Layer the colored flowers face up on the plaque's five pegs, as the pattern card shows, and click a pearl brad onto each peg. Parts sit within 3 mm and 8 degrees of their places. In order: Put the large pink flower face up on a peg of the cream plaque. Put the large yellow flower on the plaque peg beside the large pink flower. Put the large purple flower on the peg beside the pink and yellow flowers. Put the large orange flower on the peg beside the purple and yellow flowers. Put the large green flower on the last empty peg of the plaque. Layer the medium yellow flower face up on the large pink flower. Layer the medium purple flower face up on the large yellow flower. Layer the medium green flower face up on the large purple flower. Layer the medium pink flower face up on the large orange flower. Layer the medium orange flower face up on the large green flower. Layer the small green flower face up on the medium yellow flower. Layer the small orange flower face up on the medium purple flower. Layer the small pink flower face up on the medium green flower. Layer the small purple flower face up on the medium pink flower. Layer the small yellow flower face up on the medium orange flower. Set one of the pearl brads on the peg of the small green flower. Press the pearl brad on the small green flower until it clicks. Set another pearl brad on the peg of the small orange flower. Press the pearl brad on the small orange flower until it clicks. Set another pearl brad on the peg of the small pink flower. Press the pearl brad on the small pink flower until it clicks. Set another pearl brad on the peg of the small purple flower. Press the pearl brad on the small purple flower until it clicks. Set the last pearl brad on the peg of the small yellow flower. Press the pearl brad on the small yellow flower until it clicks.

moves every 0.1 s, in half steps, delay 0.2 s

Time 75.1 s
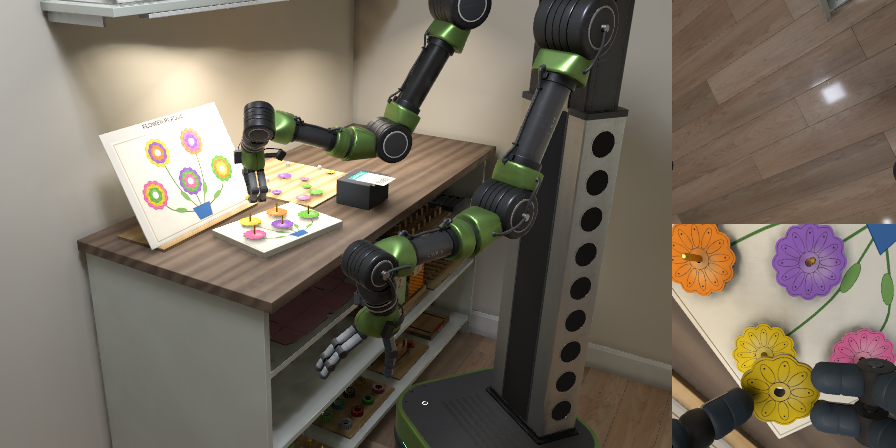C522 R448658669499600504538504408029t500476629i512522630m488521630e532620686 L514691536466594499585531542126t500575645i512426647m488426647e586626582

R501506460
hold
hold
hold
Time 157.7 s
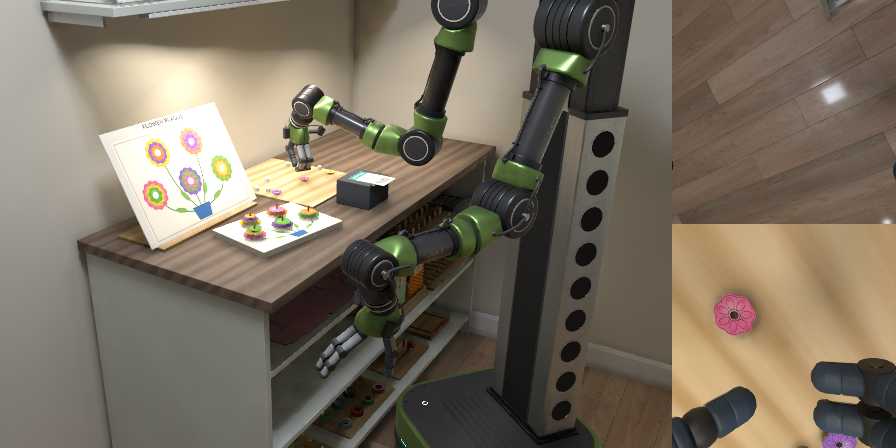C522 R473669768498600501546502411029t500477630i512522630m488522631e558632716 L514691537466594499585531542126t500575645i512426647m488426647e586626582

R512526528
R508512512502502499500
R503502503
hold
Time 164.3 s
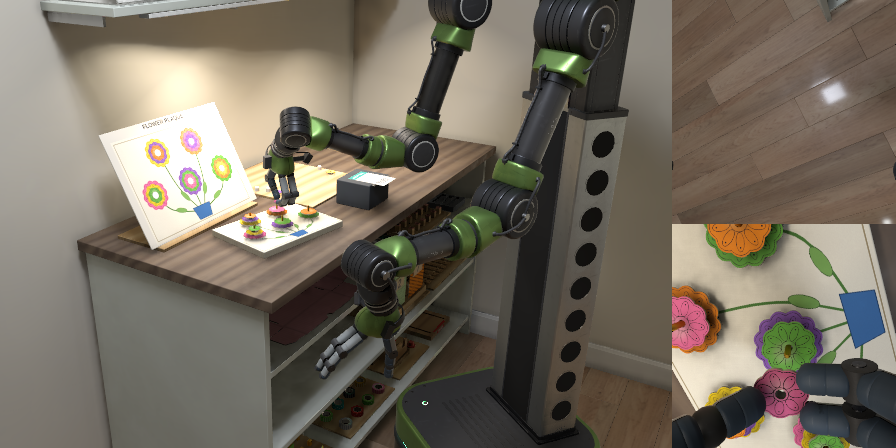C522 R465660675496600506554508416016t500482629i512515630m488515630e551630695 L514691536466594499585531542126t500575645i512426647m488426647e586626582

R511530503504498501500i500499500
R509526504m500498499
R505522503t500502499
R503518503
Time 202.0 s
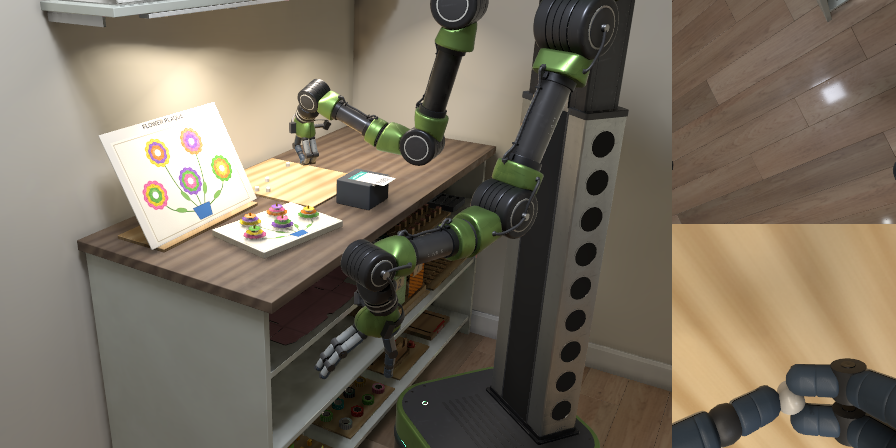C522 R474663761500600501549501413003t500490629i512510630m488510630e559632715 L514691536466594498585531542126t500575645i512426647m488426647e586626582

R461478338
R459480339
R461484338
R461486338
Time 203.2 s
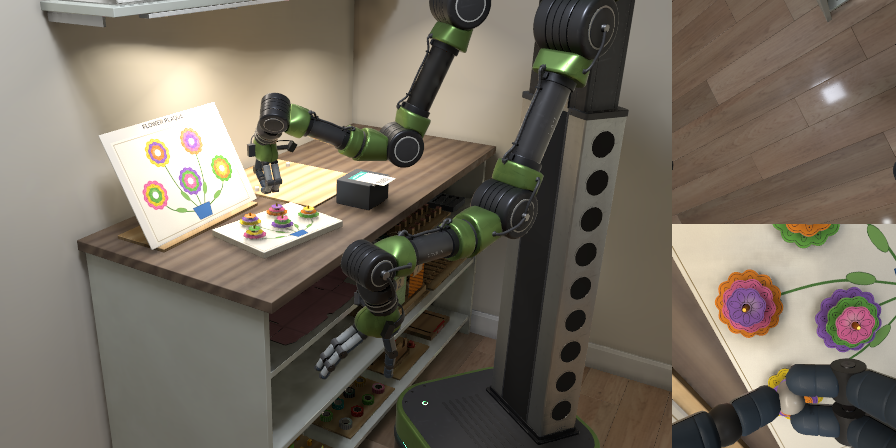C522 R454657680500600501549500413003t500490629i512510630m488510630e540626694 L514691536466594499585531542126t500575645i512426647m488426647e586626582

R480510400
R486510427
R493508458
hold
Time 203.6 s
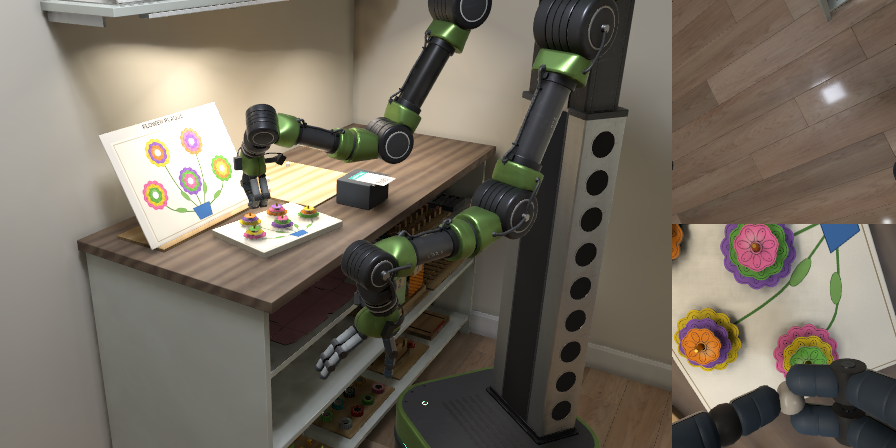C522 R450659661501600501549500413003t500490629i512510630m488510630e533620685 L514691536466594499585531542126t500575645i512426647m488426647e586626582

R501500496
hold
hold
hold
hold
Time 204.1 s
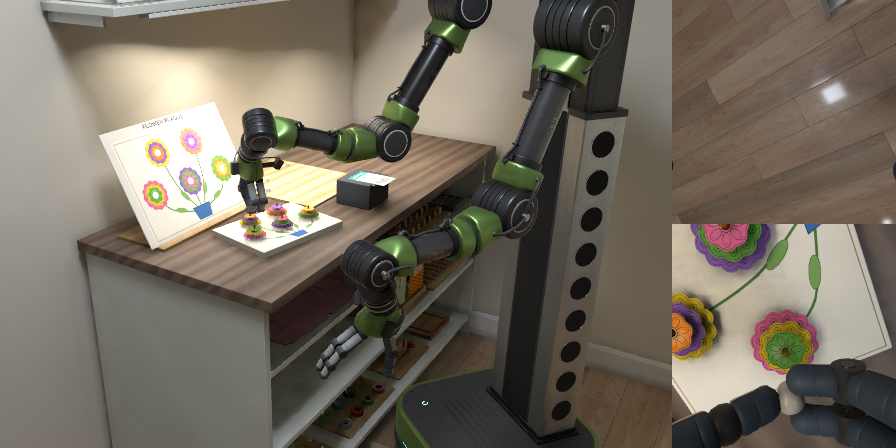C522 R450660658500600500549500413003t500490629i512510630m488510630e533620684 L514691536466594499585531542126t500575645i512426647m488426647e587626582

R501498504
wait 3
R504516505
R506532507
R508540508
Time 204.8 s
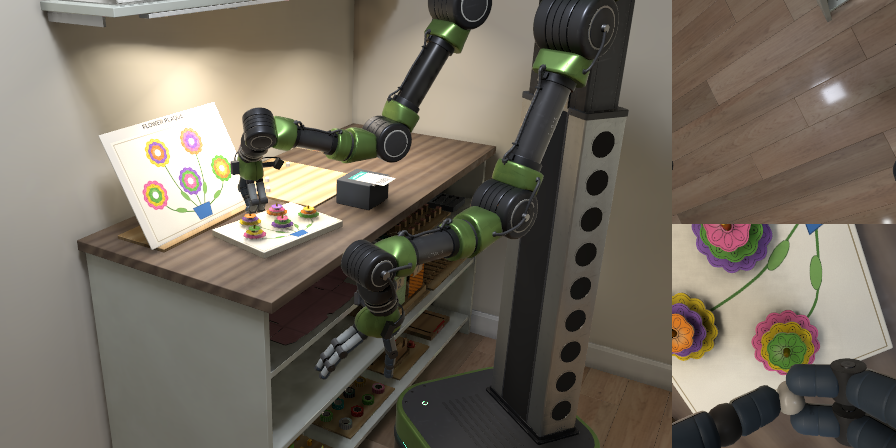C522 R449660658500600500549500413003t500490629i512510630m488510630e533620684 L514691536466594499585531542126t500575645i512426647m488426647e587626582

R508538506498500499500
R505530505
R503524503
R501518502
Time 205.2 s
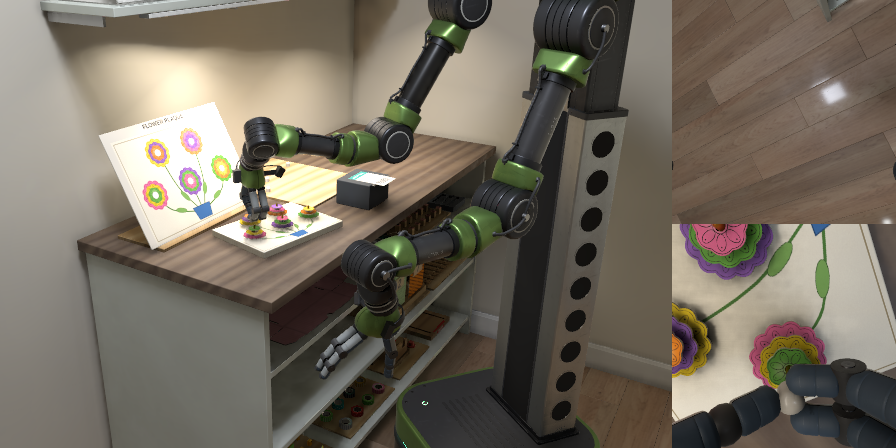C522 R450666659501600499549499413003t500490629i512510630m488510630e534621685 L514691536466594499585531542126t500575645i512426647m488426647e587626582

R501516502
R500514500
R502512501
R502508501
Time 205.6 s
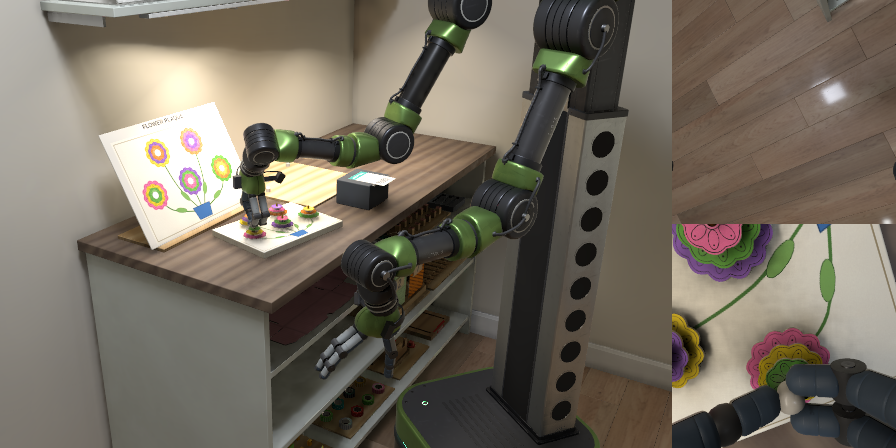C522 R450670659501600499549499413003t500490629i512510630m488510630e534621686 L514691536466594499585531542126t500575645i512426647m488426647e586626582

hold
hold
hold
R502498501501500502500t500502500m500497499
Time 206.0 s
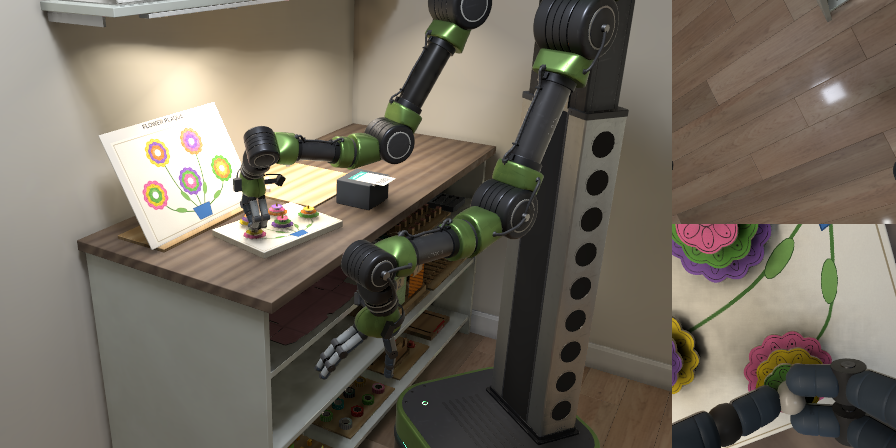C522 R450671659501600499549499413003t500490629i512510630m488510630e535621686 L514691536466594499585531542126t500575645i512426647m488426647e587626582

R502498501503500503500t500501500i500499500m500499500
R502494501t500499500i500501500m500501500
R501490502t500498499i500502500m500502500
R499478502t500497499i500504499m500503499
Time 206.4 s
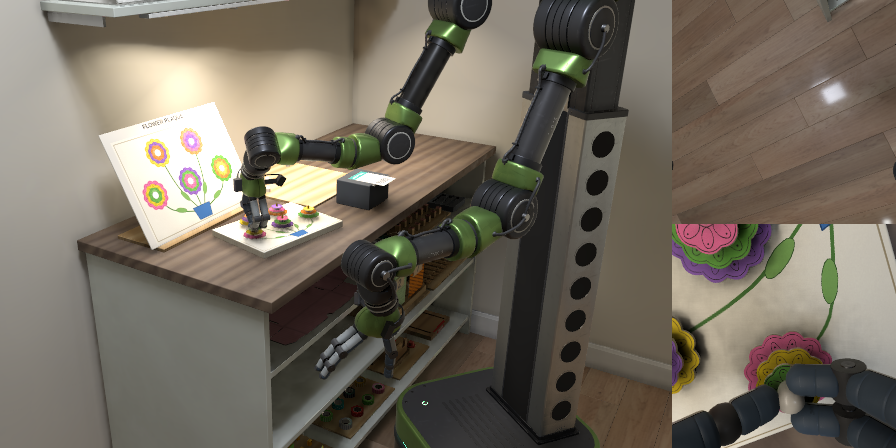C522 R450671659500600500549500413005t500489629i512510630m488511631e535621686 L514691536466594499585531542126t500575645i512426647m488426647e587626582

R499470504i500503500
R499472504i500502500m500502500
Rt500499500
Rt500499501
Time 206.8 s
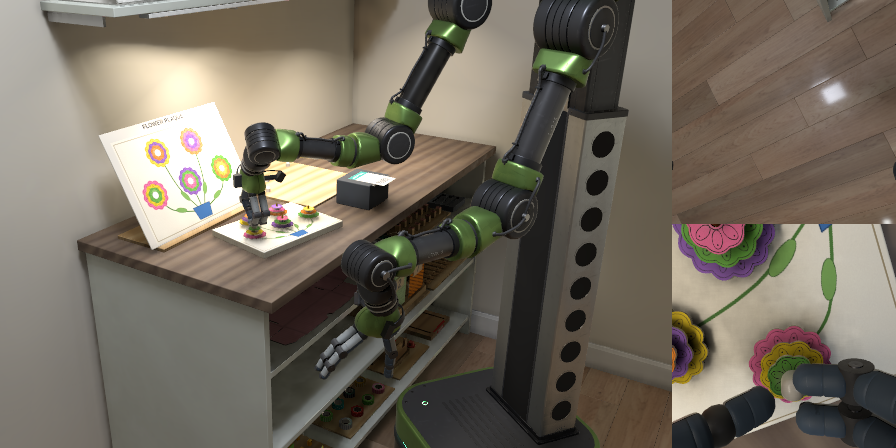C522 R450667660500600500549501413010t500486629i512514630m488513630e535621685 L514691536466594499585531542126t500575645i512426647m488426647e586626582

Rt500499501
Rt500499501
hold
Rt500505500i500496500m500496500
hold
Rt500505500i500496501m500496501
Rt500505500i500496500m500496500
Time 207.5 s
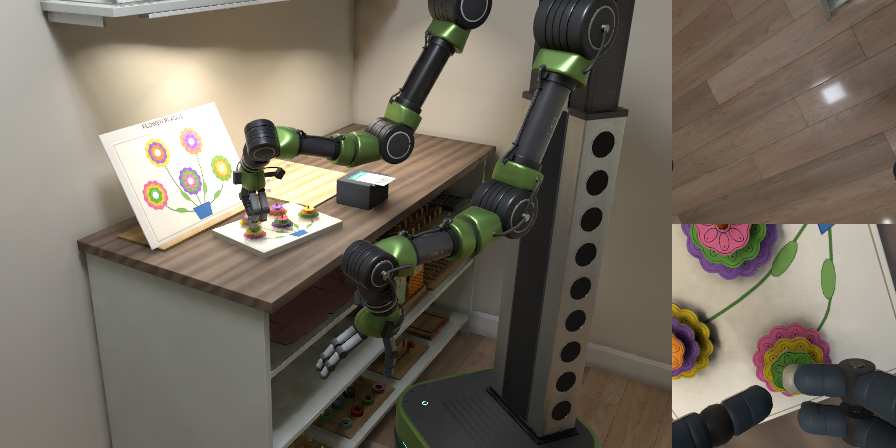C522 R450666660500600500549501413008t500487630i512512630m488512630e534621685 L514691536466594499585531542126t500575645i512426647m488426647e586626582

Rt500505500i500495500m500495500
Ri500495500m500495500
R502504501t500503498i500498499m500498499
R502512499t500512491i500491494m500491494
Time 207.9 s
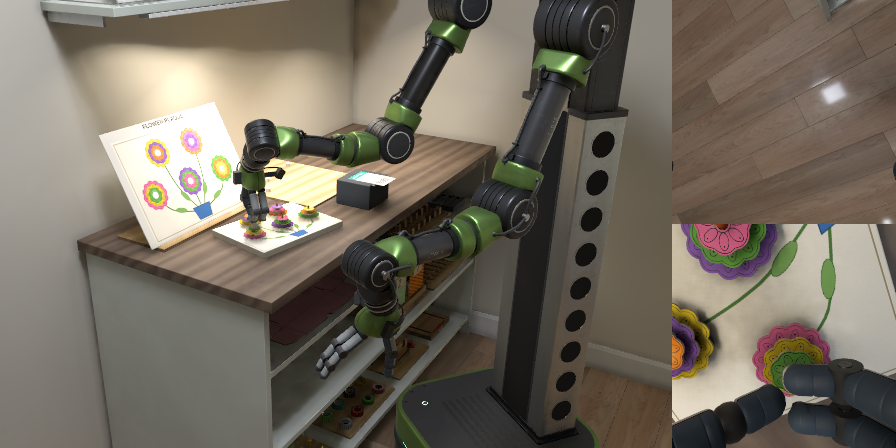C522 R450666660500600500549501413000t500494630i512507630m488507631e534621685 L514691536466594499585531542126t500575645i512426647m488426647e587626582

R504524501t500520482i500484489m500484489
R505536505t500521480i500482487m500482487
R506540507t500514488i500487492m500487492
R508542508t500506496i500493497m500493497
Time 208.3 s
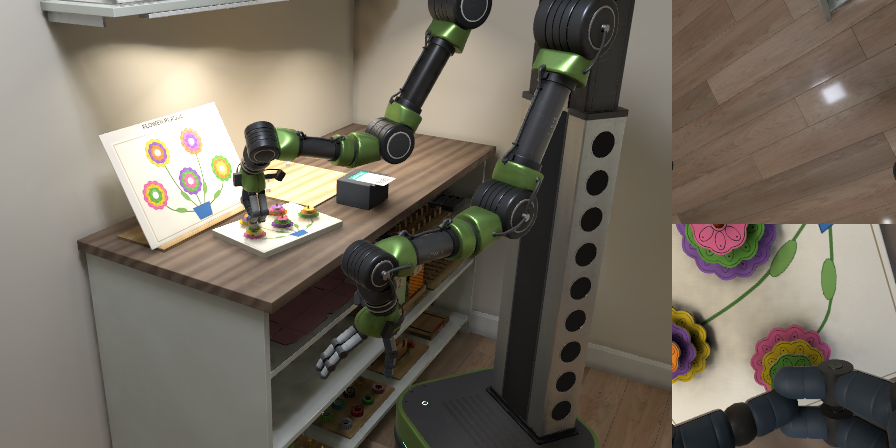C522 R450669660500600500549501413000t500501624i512502627m488502627e535621686 L514691536466594499585531542126t500575645i512426647m488426647e586626582

R508544506499500498500t500504499i500495499m500495499
R508544506t500510493i500489495m500489495
R508544508t500514489i500486492m500486492
Rt500513489
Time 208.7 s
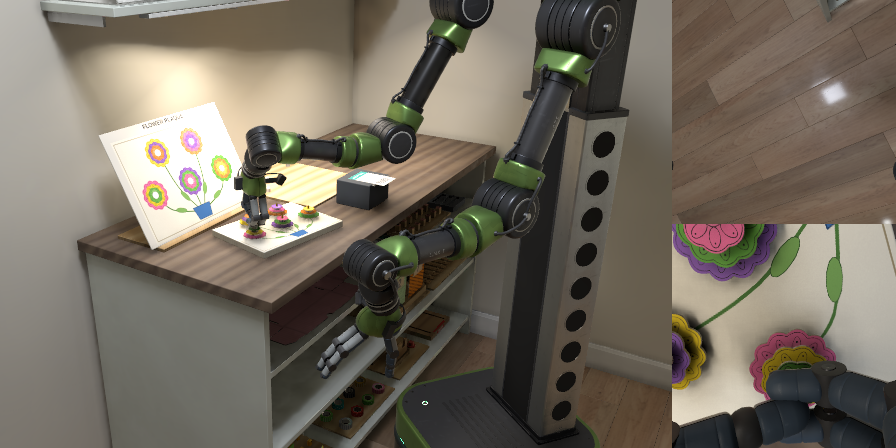C522 R450670660498600499549500413000t500503620i512500625m488500625e535621686 L515691536466594499585531542126t500575645i512426647m488426647e586625582

R509522504t500512492
R504484501t500512493
R504466499
R503466497
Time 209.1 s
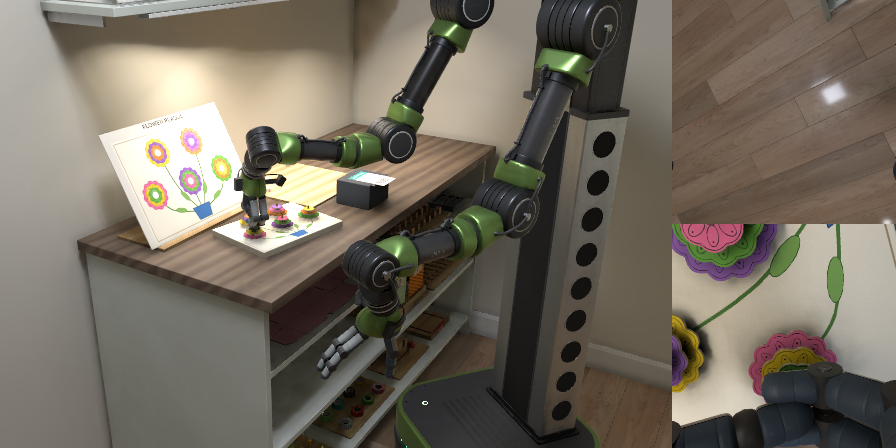C522 R450671660499600499549500413000t500504618i512498624m488498624e535621686 L514691536466594499585531542126t500575645i512426647m488426647e586626582

R504472499t500498504i500500501m500500501
R504486501t500493507i500503503m500503503
Rt500491509i500505504m500505504
Rt500491508
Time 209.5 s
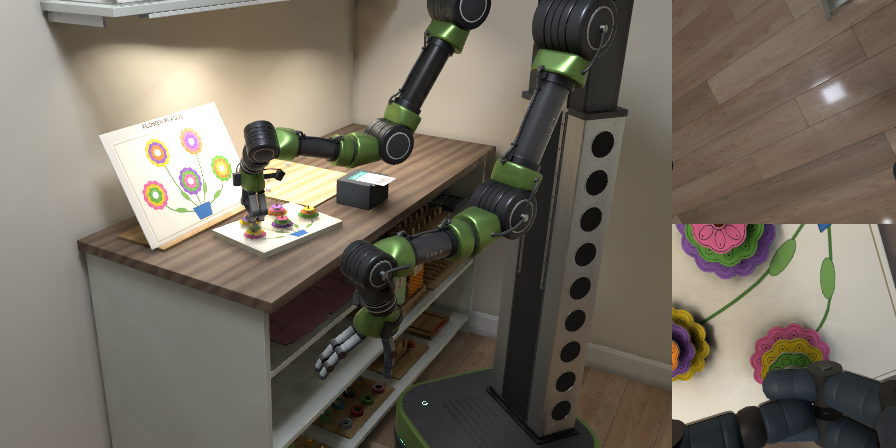C522 R450666660500600500549500413000t500504621i512499628m488499627e535621686 L514691536466594499585531542126t500575645i512426647m488426647e587626582

hold
hold
hold
Rt500491506i500504501
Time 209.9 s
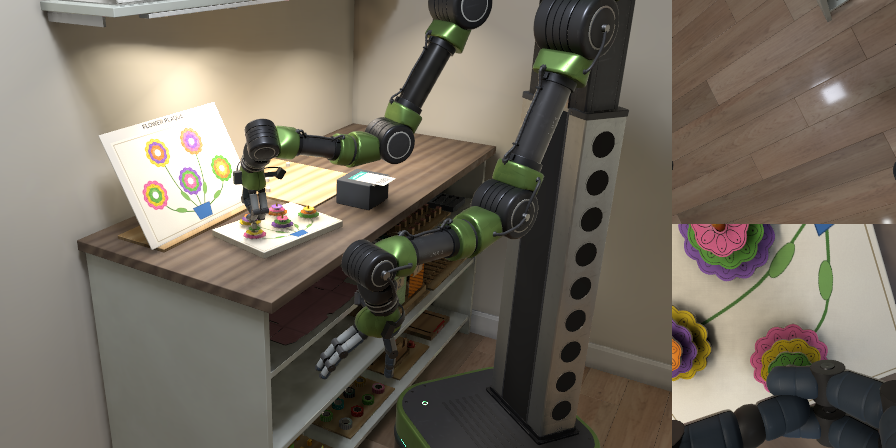C522 R450666660500600500549500413000t500504623i512500630m488501629e534621685 L514691536466594499585531542126t500575645i512426647m488426647e586626582

hold
R502498501t500490506m500504501
R503484510t500487506i500508502m500508502
R505468524t500482506i500514502m500514502
R512458557500502500500t500477507i500518503m500518503
R521458592t500478507i500517502m500517502
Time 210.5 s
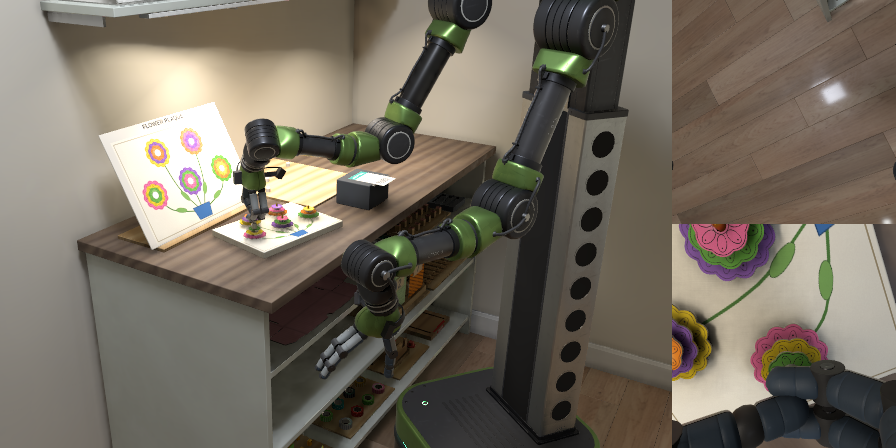C522 R450665660500600500549500413000t500502622i512500629m488501628e535621686 L514691536466594499585531542126t500575645i512426647m488426647e586626582

R527466627500504500500
R526472653500504500500t500497501
R519482667500506500500i500501500m500501500
R510490672500506500500
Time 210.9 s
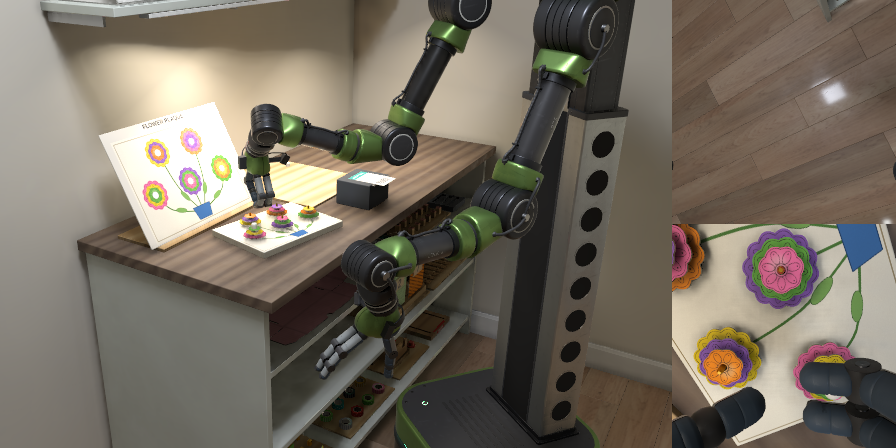C522 R453659675500600500548500412021t500480629i512518631m488518631e540625694 L514691536466594499585531542126t500575645i512426647m488426647e587626582

R500502672502506499500m500499500
R490510673502506499500
R481518671502506499500
R472526670500508500500
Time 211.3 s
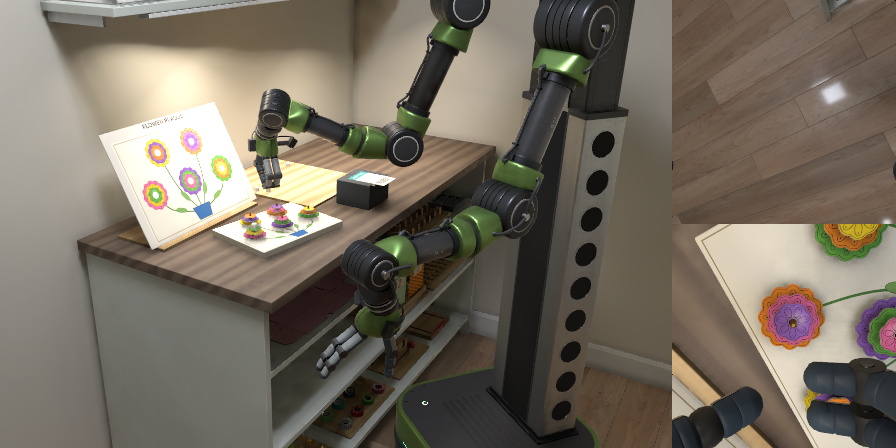C522 R454657703500600499545499411022t500480629i512519631m488519631e543628703 L514691536466594499585531542126t500575645i512426647m488426647e586626582

R463536664502508501500
R457546657502508501500
R453554638502508501500
R454558617501508502500
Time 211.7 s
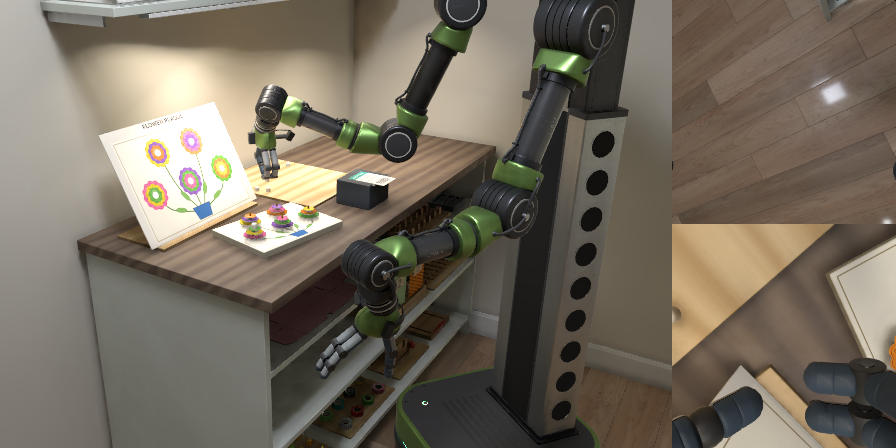C522 R449662731500600499541499409021t500480629i512519631m488518631e539626711 L514691536466594499585531542126t500575645i512426647m488426647e586626582

R463558583501508502500
R475552551501506502500
R487536522
hold
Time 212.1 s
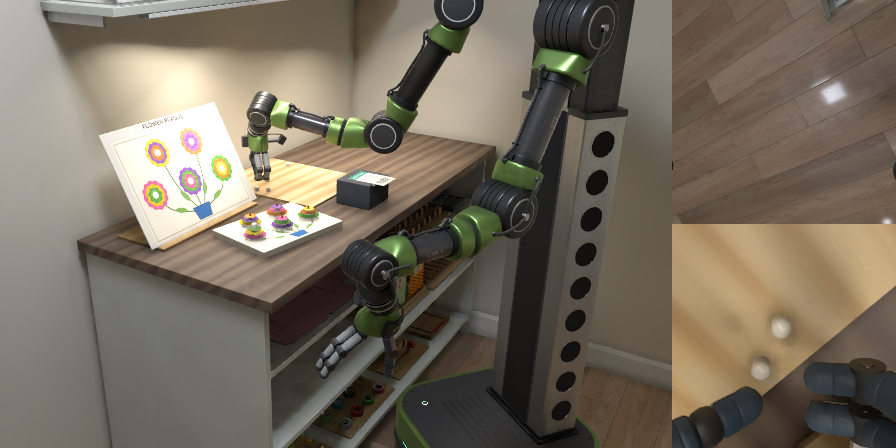C522 R442672750501600499537499407021t500480629i512519631m488518631e532623717 L514691537466594499585531542126t500575645i512426647m488426647e586626582

R501504502
hold
hold
hold
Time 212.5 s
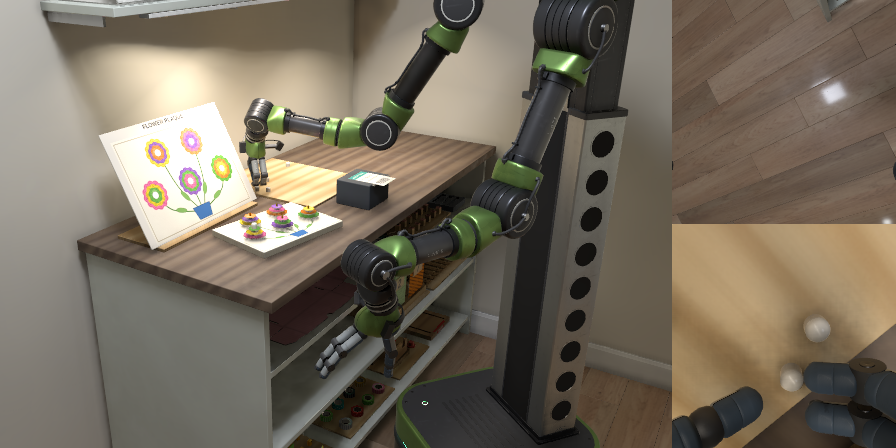C522 R441675752500600500536500407021t500480629i512519631m488518631e532622718 L514691537466594499585531542126t500575645i512426647m488426647e586626582

hold
R501498498
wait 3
R504514499
R506528498
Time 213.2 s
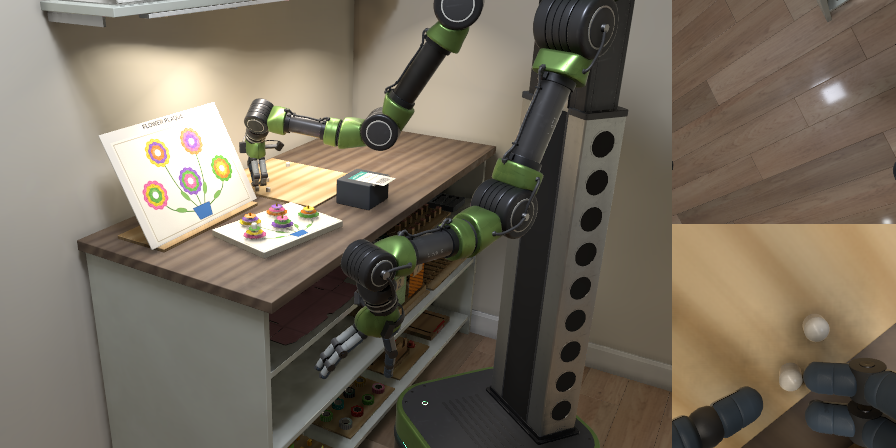C522 R441675752500600500536500407021t500480629i512519631m488518631e532622718 L514691537466594499585531542126t500575645i512426647m488426647e586626582

R506532498
R504522499
hold
hold
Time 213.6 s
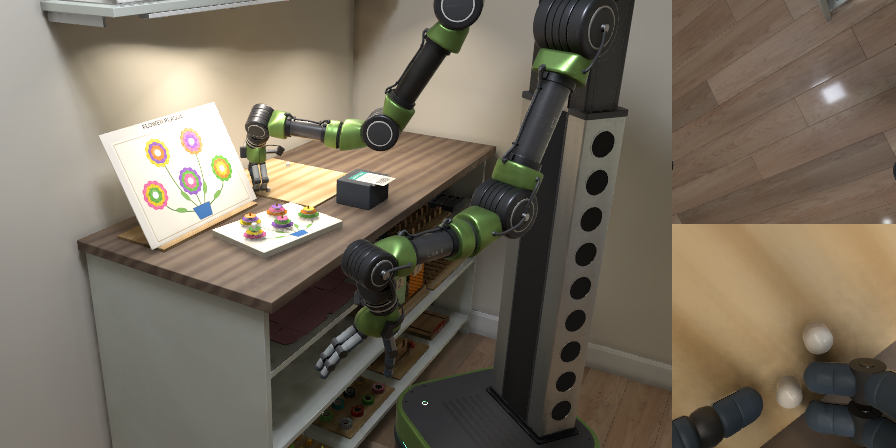C522 R441680752500600500536500407021t500480629i512519631m488518631e532622718 L514691537466594499585531542126t500575645i512426647m488426647e586626582

hold
hold
Rt500501501
hold
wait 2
